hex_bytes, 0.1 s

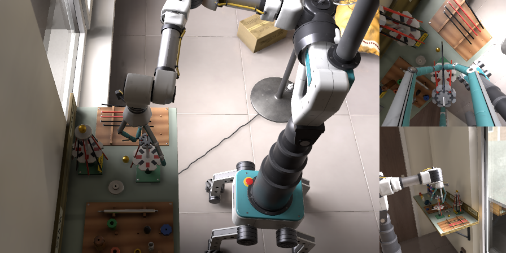R -91 1321 779, -5 100 5, 96 3 26, 81, tips 0 -7 200, 7 4 200, -108 63 186. Base. Camera 1493, 5 84 53, 100 -6 0

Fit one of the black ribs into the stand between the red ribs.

7E081C815800800800A01800800800800800800800800800800800800
